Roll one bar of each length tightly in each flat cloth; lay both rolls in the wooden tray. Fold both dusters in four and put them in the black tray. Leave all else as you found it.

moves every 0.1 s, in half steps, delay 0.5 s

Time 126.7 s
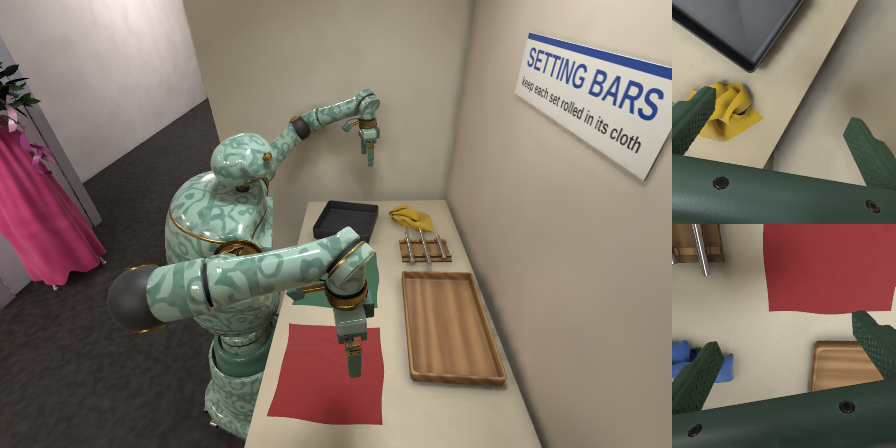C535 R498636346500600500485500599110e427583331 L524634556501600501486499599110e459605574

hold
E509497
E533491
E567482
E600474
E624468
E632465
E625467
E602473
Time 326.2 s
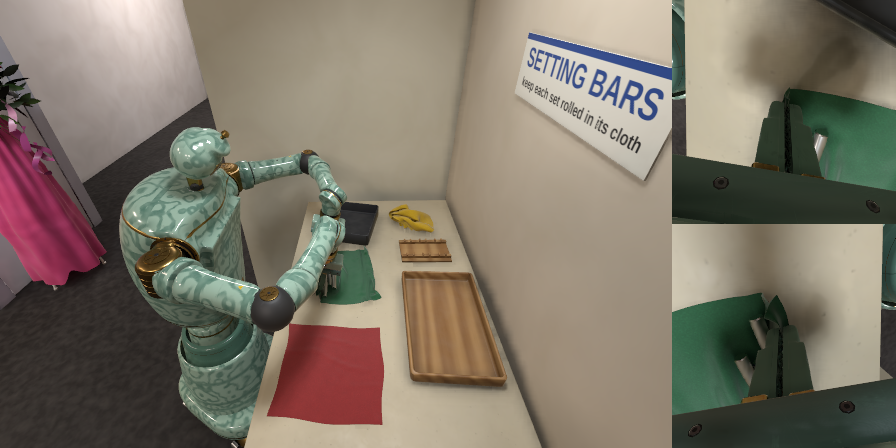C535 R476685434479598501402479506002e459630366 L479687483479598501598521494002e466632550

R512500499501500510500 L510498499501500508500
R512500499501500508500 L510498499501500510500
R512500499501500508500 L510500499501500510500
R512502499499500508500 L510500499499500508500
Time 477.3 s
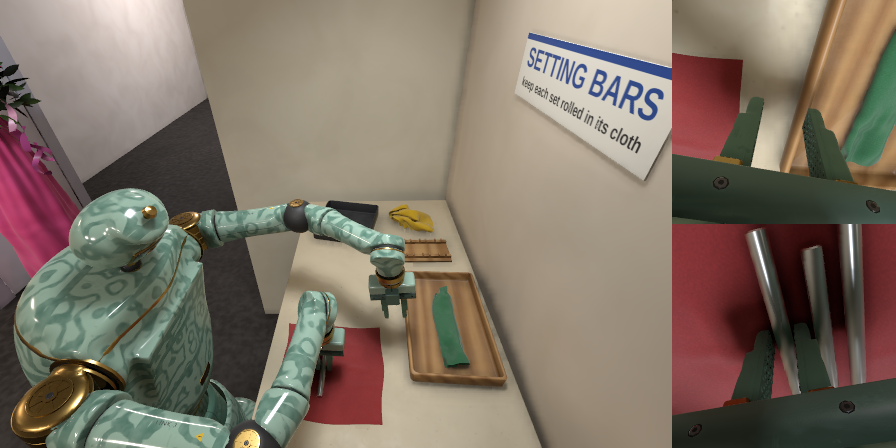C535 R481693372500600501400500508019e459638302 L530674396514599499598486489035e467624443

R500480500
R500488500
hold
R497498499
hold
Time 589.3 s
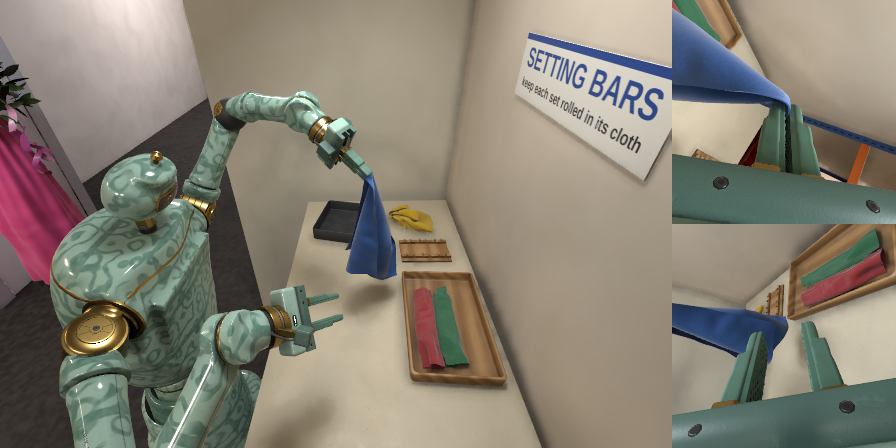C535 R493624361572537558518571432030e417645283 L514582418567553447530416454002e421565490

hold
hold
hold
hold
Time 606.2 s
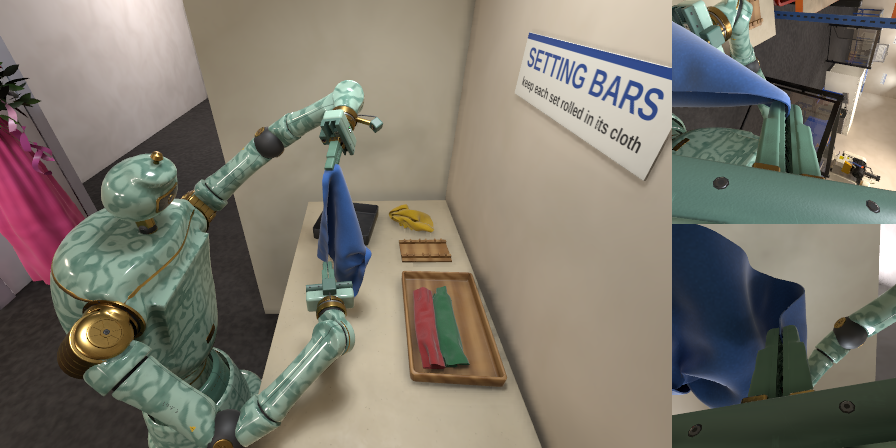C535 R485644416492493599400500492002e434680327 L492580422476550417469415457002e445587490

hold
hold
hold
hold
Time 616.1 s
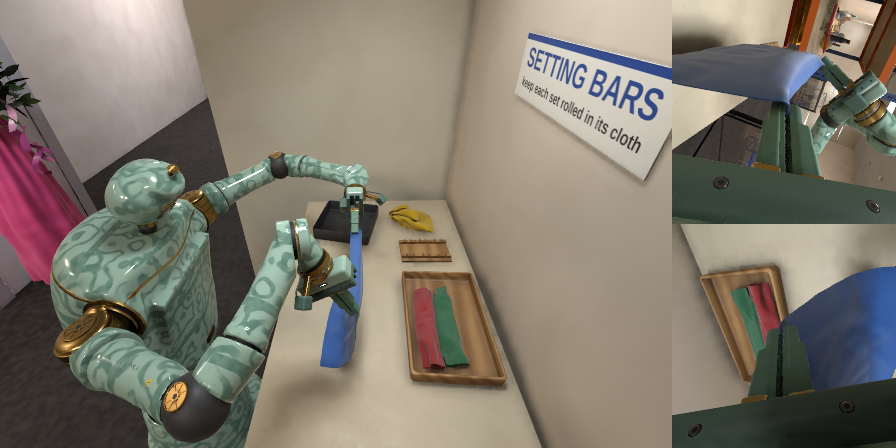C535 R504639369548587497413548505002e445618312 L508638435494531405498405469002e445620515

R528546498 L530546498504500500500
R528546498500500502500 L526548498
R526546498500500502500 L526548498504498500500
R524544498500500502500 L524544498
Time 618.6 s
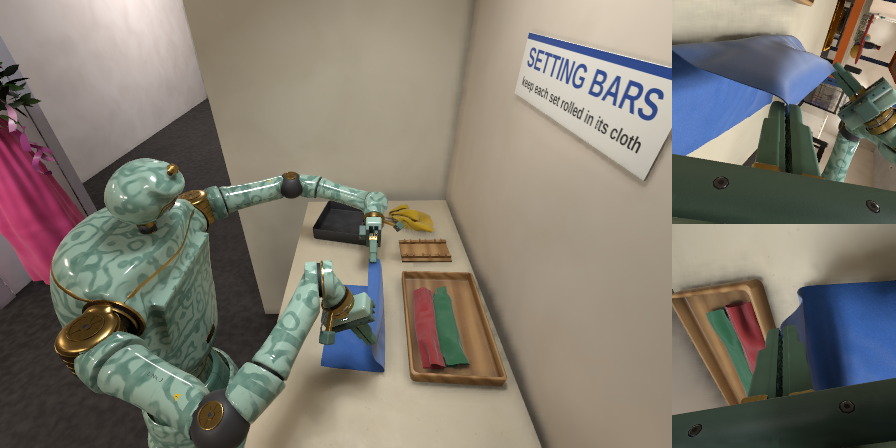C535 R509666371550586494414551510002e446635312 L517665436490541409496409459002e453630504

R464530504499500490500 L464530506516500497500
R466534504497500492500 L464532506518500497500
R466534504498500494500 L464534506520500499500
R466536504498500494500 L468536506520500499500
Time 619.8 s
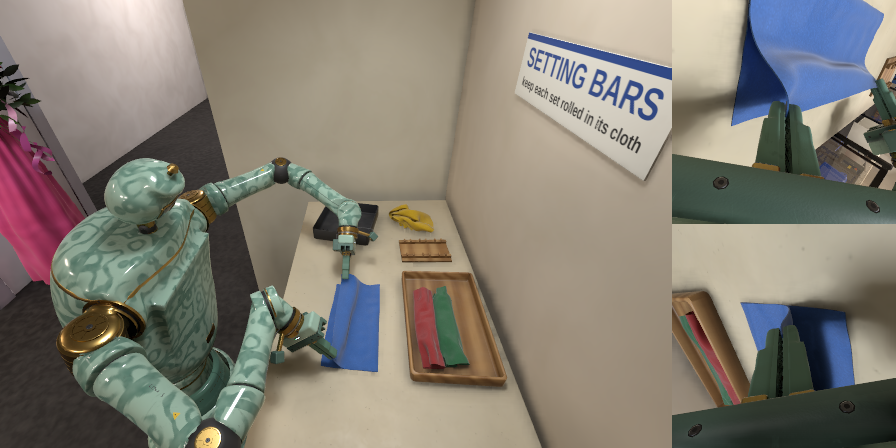C535 R487684374566575492426566510002e441646307 L497684440491568428491427432002e445623517

R496502500 L496502502
R496506500 L494508502502500500500
R496508502498502498500 L494510502
R496508502 L494508500
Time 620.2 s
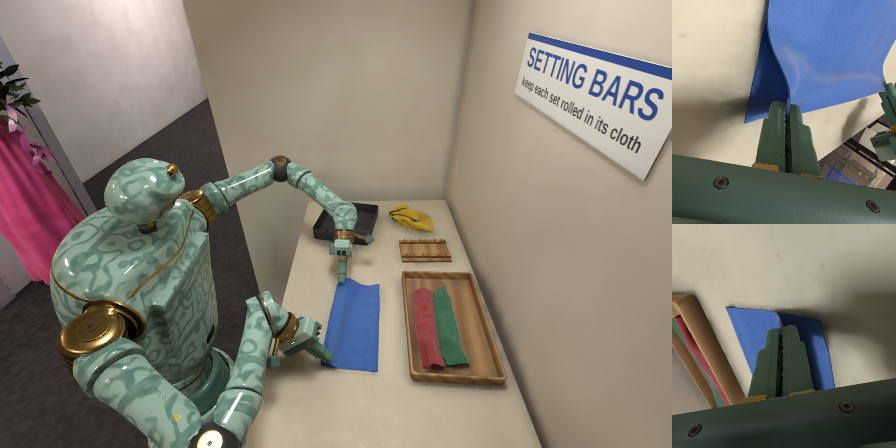C535 R485687375566575492426566510002e440648307 L495687440491572431491430429002e444622517

R494510502 L494508500502500500500
R494510500 L494508500
R494508500 L494508500
L496504500502500498500
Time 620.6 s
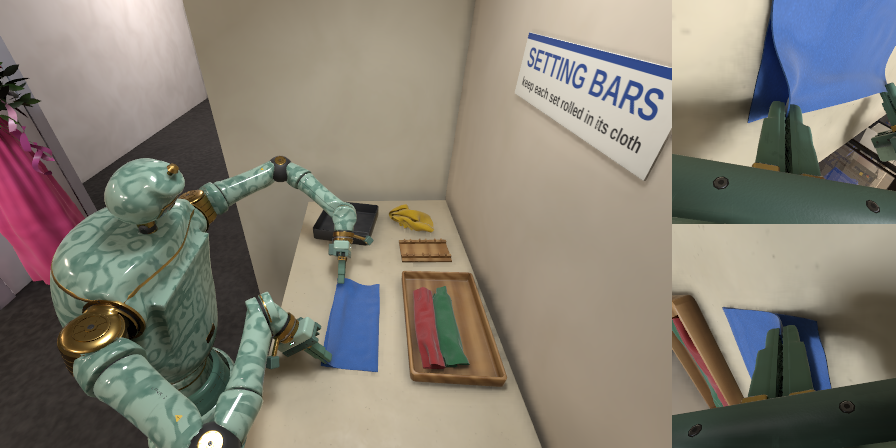C535 R484688375566575492426566510002e440648307 L494688440491572431491431428002e444622517

hold
L498498500
R500500500
R500500500500500500510 L498498500500502500510
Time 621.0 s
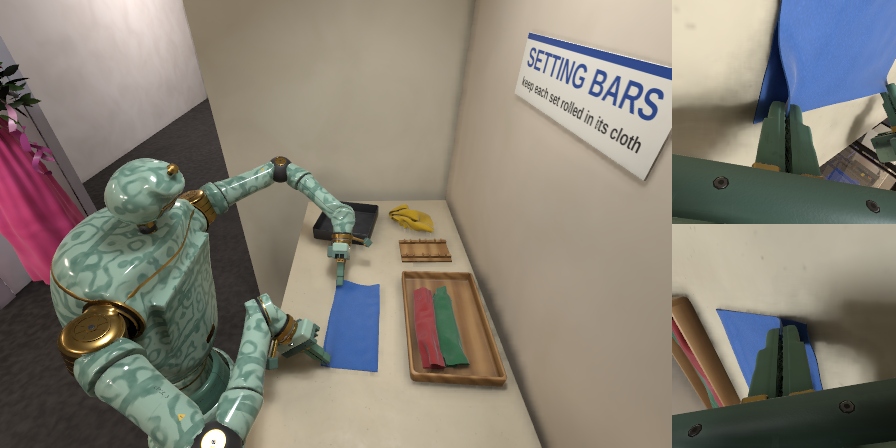C535 R483690375566574491426567510002e441650308 L493690440491573432491431428002e444623518

R502498500
R502496500 L500496496500500500500
R504496500 L500496494
R504496500 L498494494
hold
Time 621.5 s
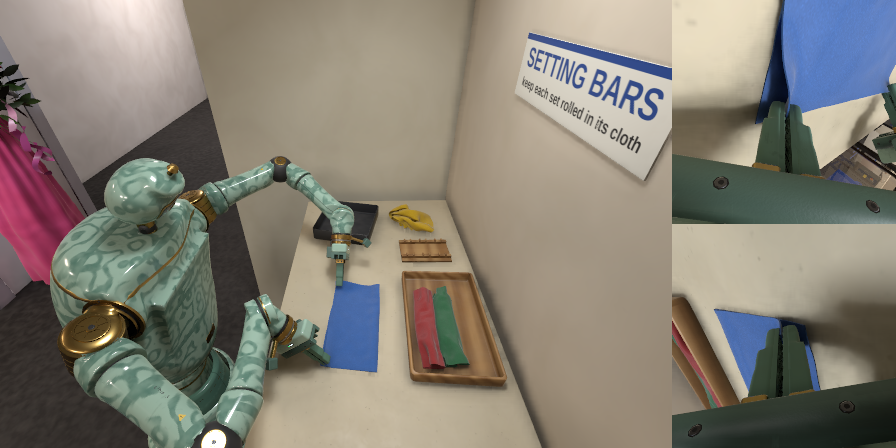C535 R483691375566574491426567510002e441650308 L492691440492573432490432427002e444623518

R498496500 L498496502
R490496501 L501496508
R482494501 L501492516
R478492501 L501492520
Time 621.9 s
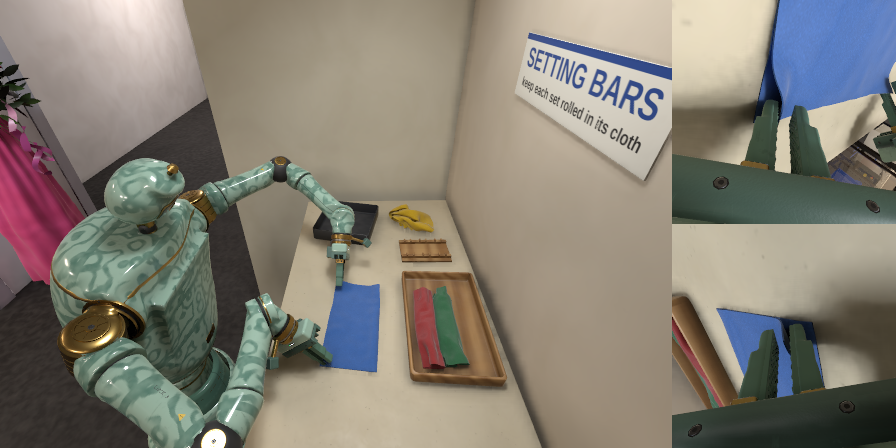C535 R484690375566574491426567510012e441650308 L492690440491573432490432427012e444622518

R476490502 L500490524
R474488502 L500488526
R472482502 L500484526
R474472502 L500474524
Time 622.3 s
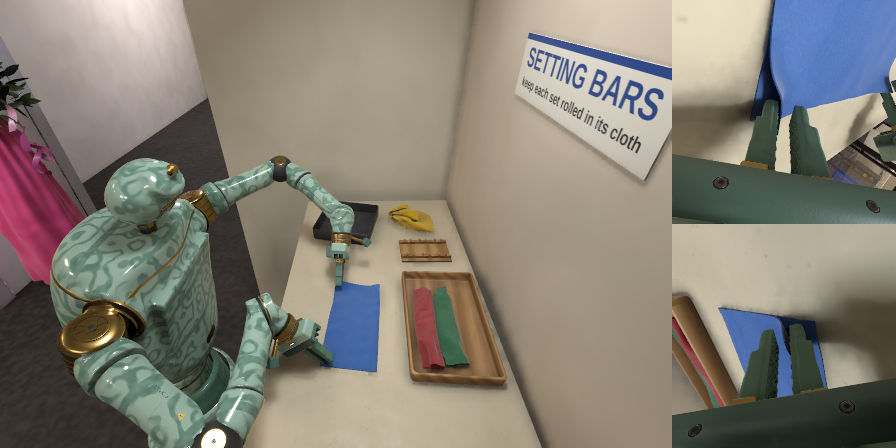C535 R483689375566574491426567510012e441649308 L492689440491573432490432427012e443622518

R478468501 L501466522
R486476501 L501474514
hold
hold
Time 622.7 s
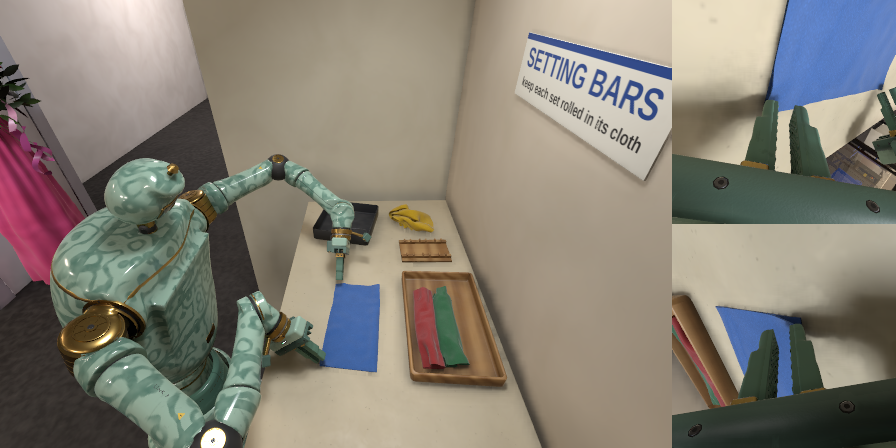C535 R479688376566574491426567510012e441648308 L493687445491573432490432427012e442622520

hold
hold
R511468479508492499506 L505496480512500499508
R523440456518486501511 L511494459524500496516
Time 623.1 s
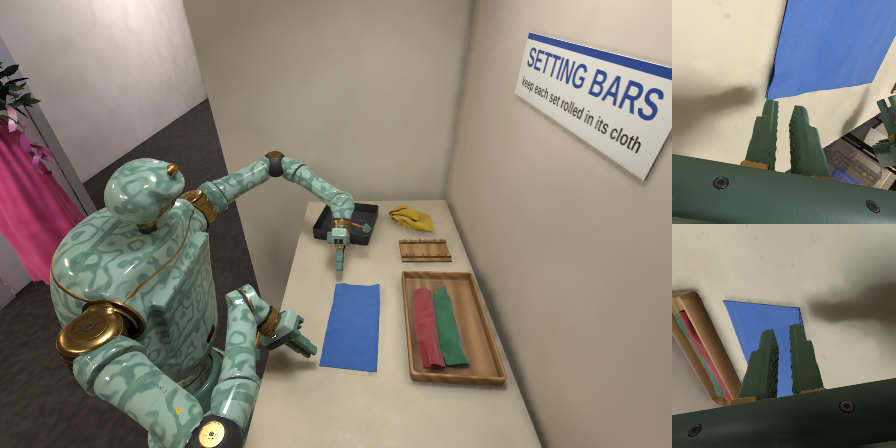C535 R474682376566574491427567510012e442644308 L493682449491573432490432428012e439619523

R530426440522484501500 L512492445530500496500
R530428444522484499503 L511494447530500496507
R529434456524482496500 L513498451530500494500
R526446466526482496500 L513500449530500494500
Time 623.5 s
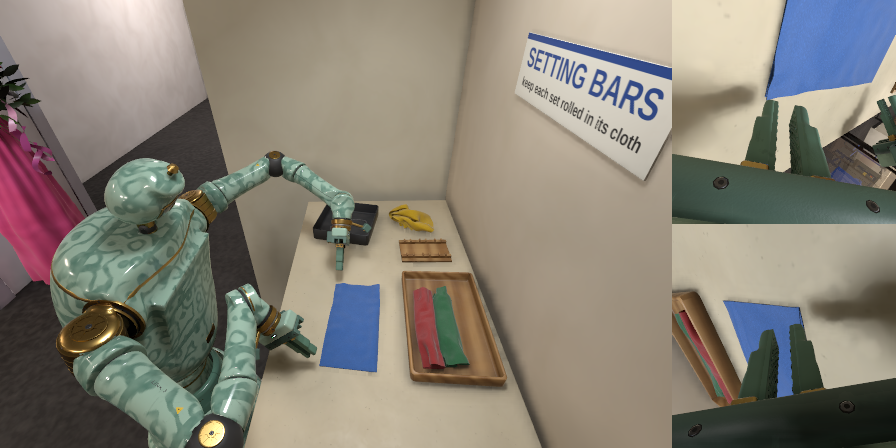C535 R474682376566574491426567510012e442644308 L493682449491573432490432427012e439619523

R522456473528484496500 L512506443528500496500
R521460479530484494500 L512510439528500496503
R521462483532484492500 L512518437530500496500
R521462483532484492503 L512518437530500494500
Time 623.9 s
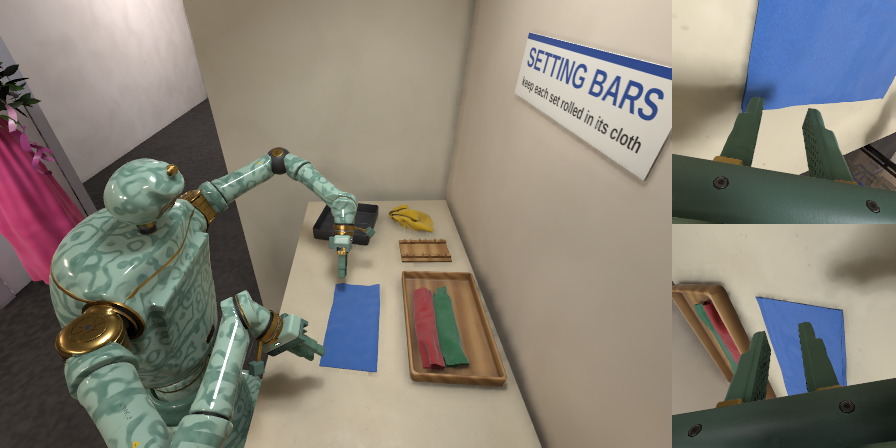C535 R480669366566575508425565511026e429640291 L495681440493585448489447416035e446612512

R521462483534484492500 L512520435528500494500
R521464483532484494500 L510520437528500494500e515516397
R521462483532484494500 L510522439530500496500e511532397
R519462485530484492500 L510518441528500496503e506538401
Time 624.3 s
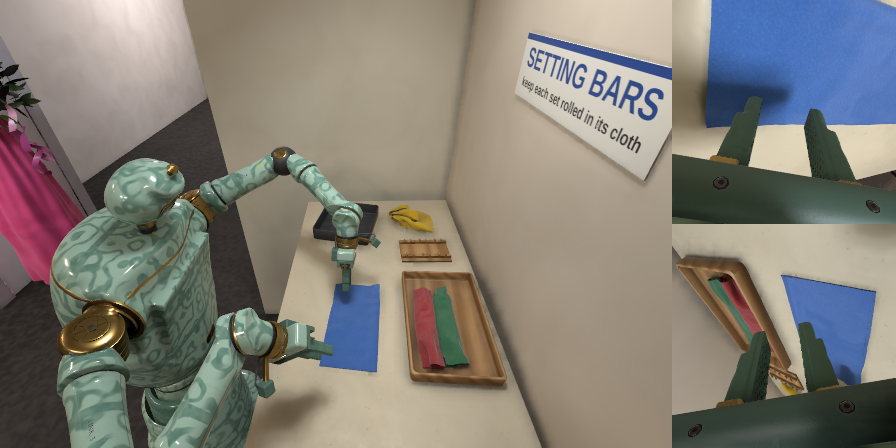C535 R486658359565568533425564515026e413640280 L499683427496595469487469406038e455604488

R511476489520490495500 L506510462516500497500
hold
L500500504500500498500
hold
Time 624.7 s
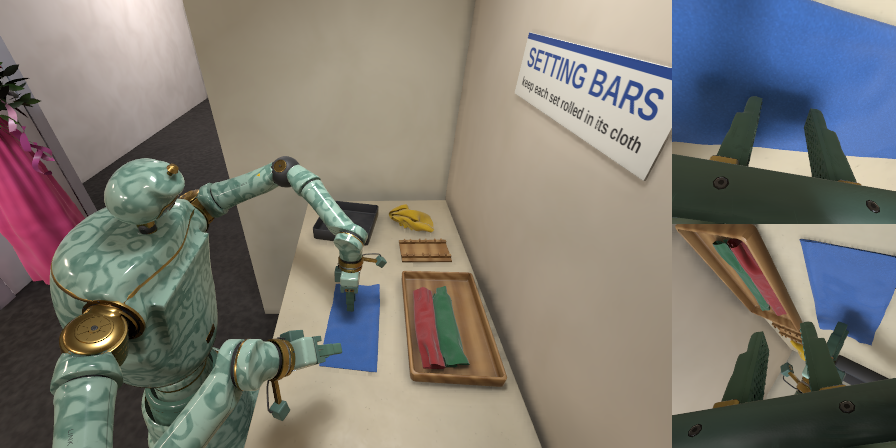C535 R490651356563557552425563520029e407640277 L501687415498599487487487402038e457605471

hold
hold
L500498500
hold
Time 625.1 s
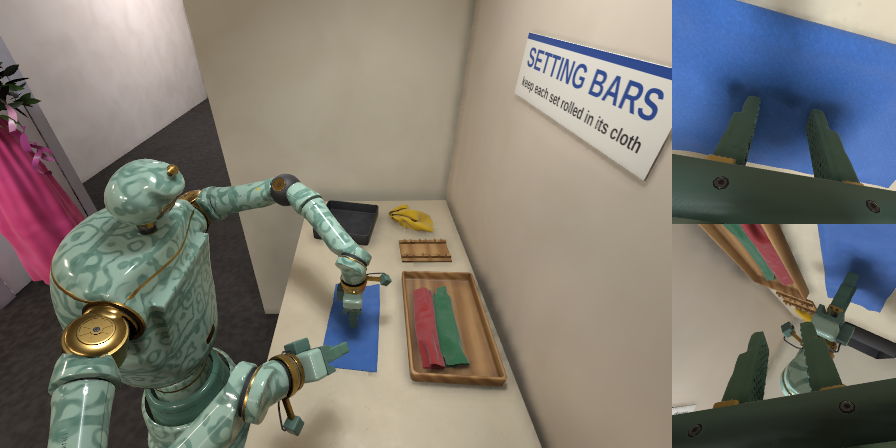C535 R493646354560547565425562524029e404641276 L503689407500600500487500401041e458611458

R500498500
L498500500
L498504500
L498510500
L500514500
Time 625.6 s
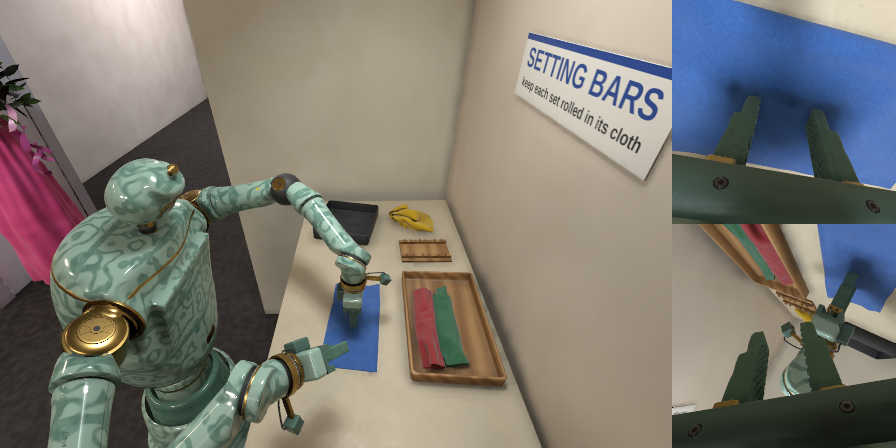C535 R493647354560547565425562524029e404641276 L503689407500600500487500401041e458610458

L500514500
hold
hold
L498498500500500500497
hold
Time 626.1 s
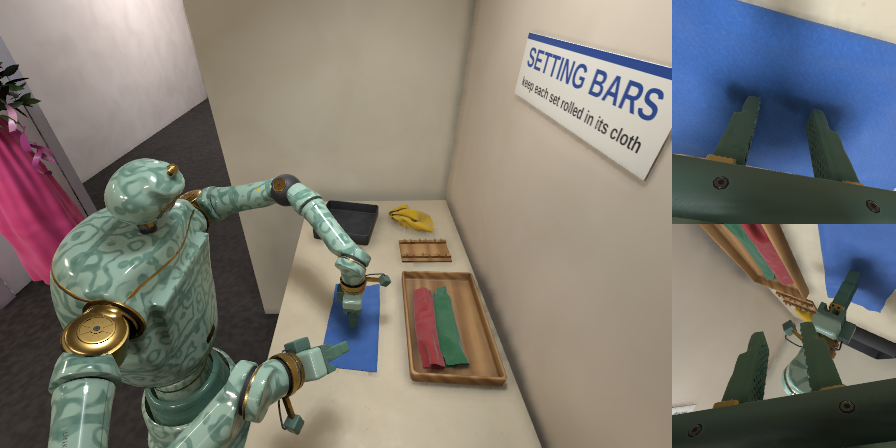C535 R493646354560547565425562524029e405641276 L503691407500600500487500401041e459612458

hold
hold
hold
L498500500
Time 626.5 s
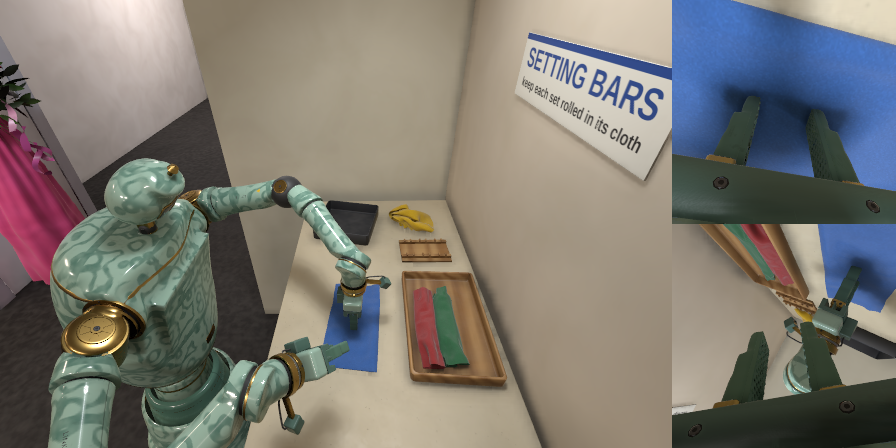C535 R493646354560547565425562524029e405641276 L503692407500600500487500401041e459612458

L498502500500500500503
L500504502
L500506502
L500506502500500500497
hold
L498504500
hold
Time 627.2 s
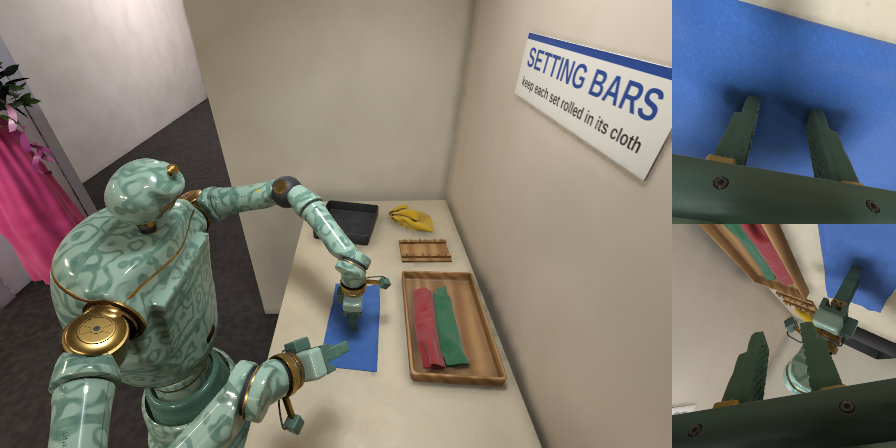C535 R493646354560547565425562524029e405641276 L503693407500600500487500401041e459613458

L498504500500500500497
hold
hold
hold
L498504500500500500494
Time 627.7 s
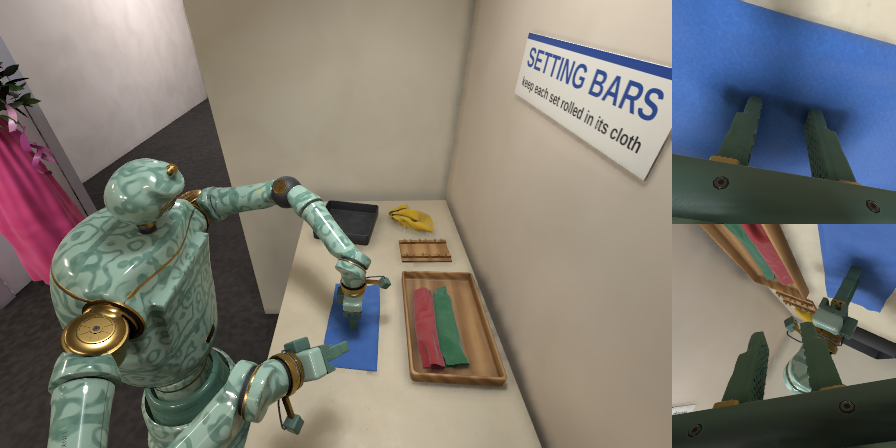C535 R493646354560547565425562524029e405641276 L503693407500600500487500401038e459613458

hold
hold
hold
L500504500500500502496
hold
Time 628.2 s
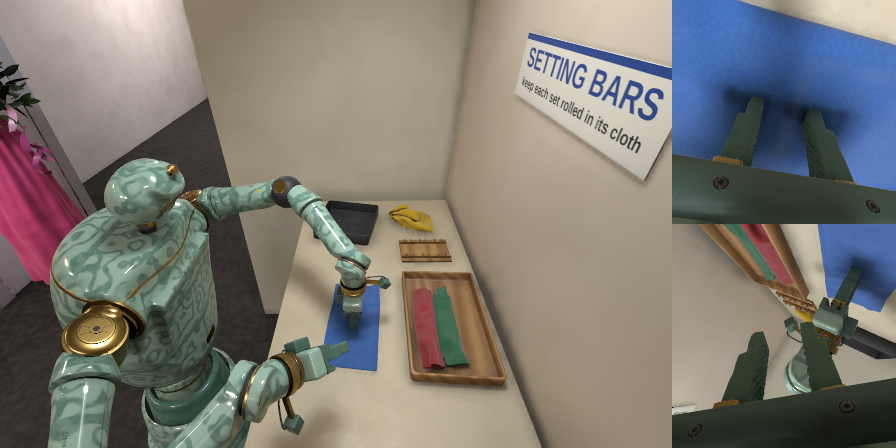C535 R493646354560547565425562524029e405641276 L503693407501600500487500401029e459612458

hold
hold
L498504500500500500495
hold
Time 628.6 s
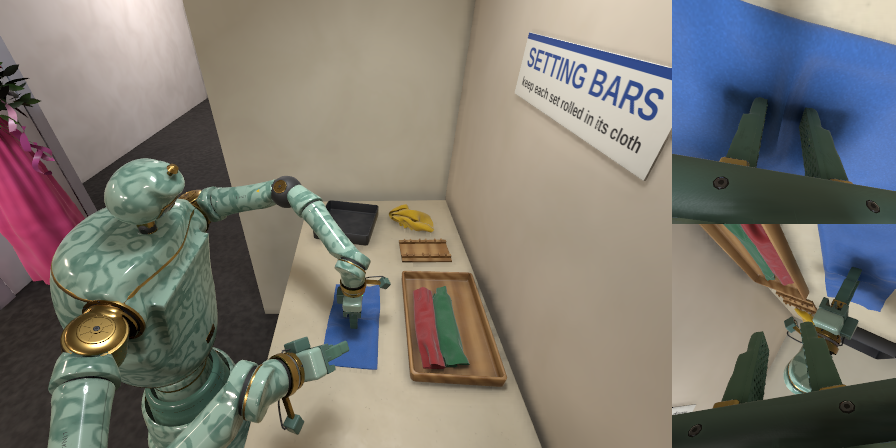C535 R493646354560547565425562524029e405641276 L503693407501600500487500401026e459612458

hold
hold
L498506500500500500495
hold
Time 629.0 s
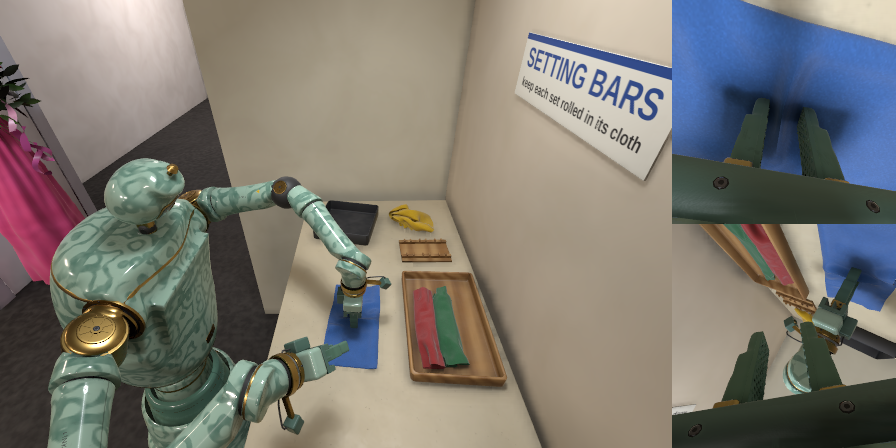C535 R493646354560547565425562524029e405641276 L503693407500600501487501401021e459613457

L498504500
hold
L498504500500502500495
hold
hold
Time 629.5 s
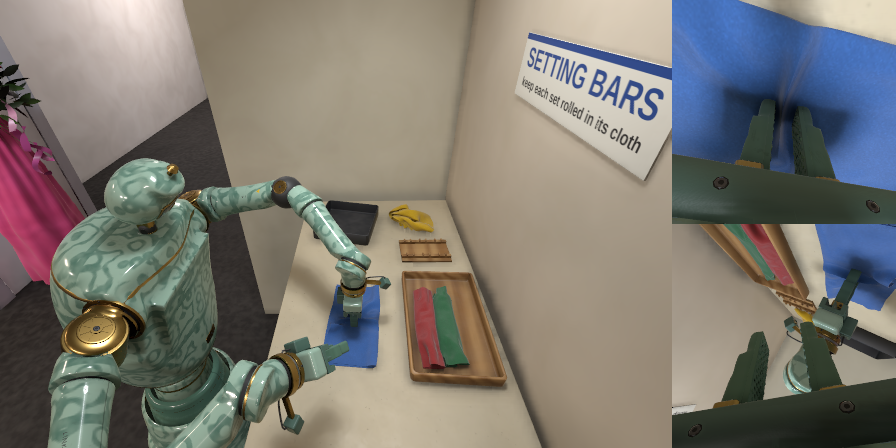C535 R493646354560547565425562524029e405641276 L503693407500600501487501401017e459613457

hold
L498504502500500502497
L498504502500500502497
hold
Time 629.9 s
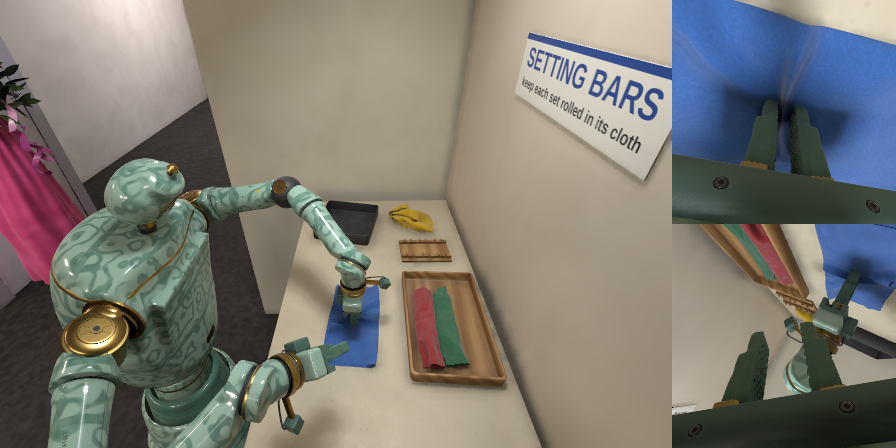C535 R493646354560547565425562524029e405641276 L503693407501600501486501401012e459612457

hold
L498506500500500500497
hold
L498504500500500500505
hold
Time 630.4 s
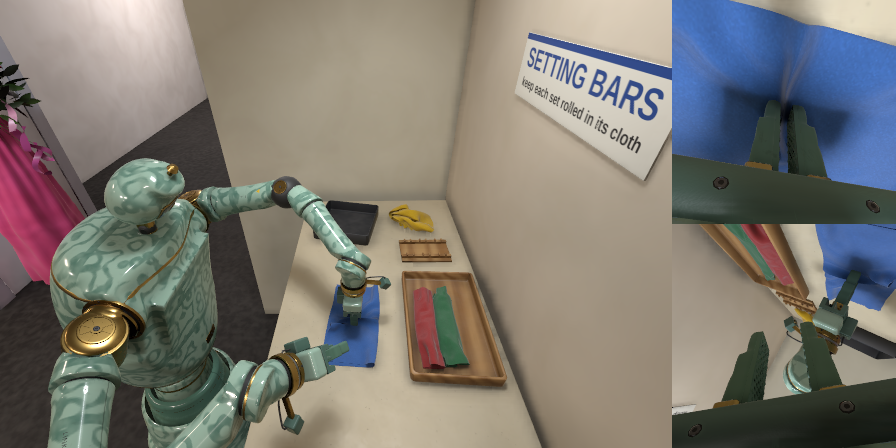C535 R493646354560547565425562524029e405641276 L503693407500600500486500401008e459613457

L498504500500500500497
hold
hold
hold
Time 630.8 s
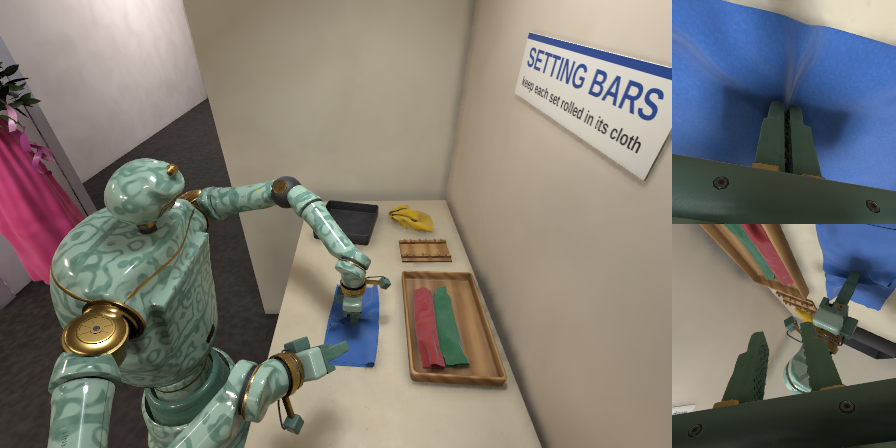C535 R493646354560547565425562524029e405641276 L503693407500600500486500401002e459613457

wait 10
L500504502500500500510
L500504502500500500507
hold
hold
L500504500500500502505
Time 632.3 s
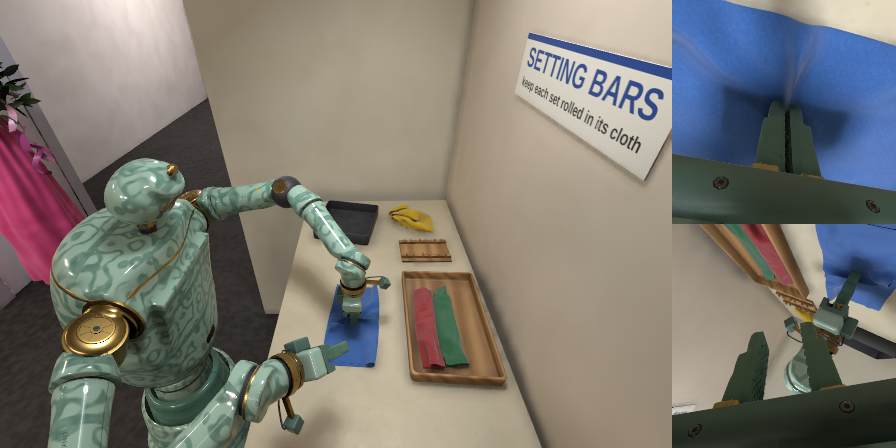C535 R493646354560547565425562524029e405641276 L503693407501600500486500401002e459612458

hold
hold
hold
L500504500500500500504
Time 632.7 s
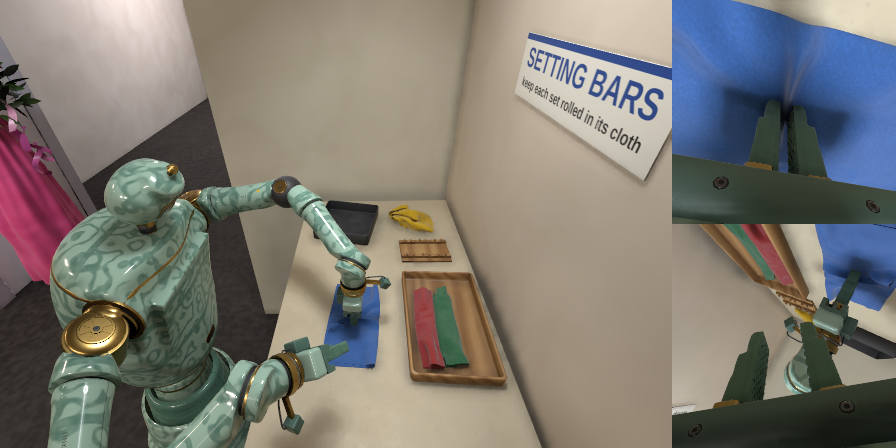C535 R493646354560547565425562524029e405641276 L503693407501600500486500401008e459612458

hold
L500504500500500500505
hold
L500504500500500500505
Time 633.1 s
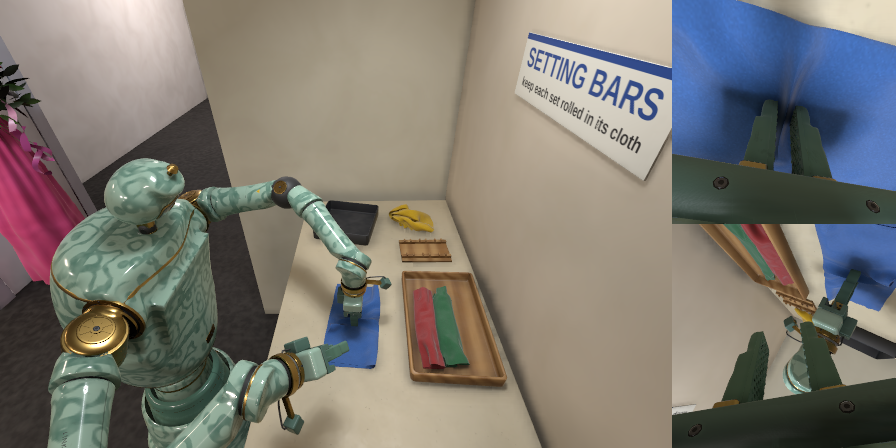C535 R493646354560547565425562524029e405641276 L503693407500600500486500401013e459613457

hold
L500504502500500500505
hold
L500504500500500500505
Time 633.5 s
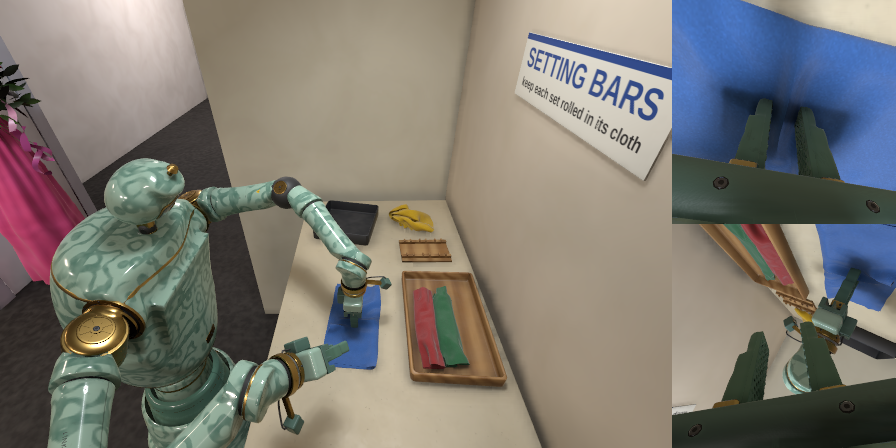C535 R493646354560547565425562524029e405641276 L504693407500600500486500401021e459613457

L502504500
L502502500500500500505
hold
L500504502
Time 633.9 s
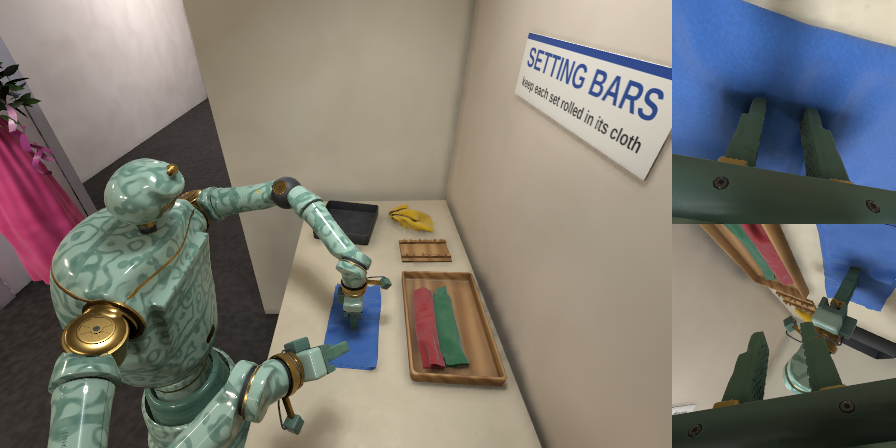C535 R493646354560547565425562524029e405641276 L504693407500600500486500401031e459613457

hold
hold
hold
hold
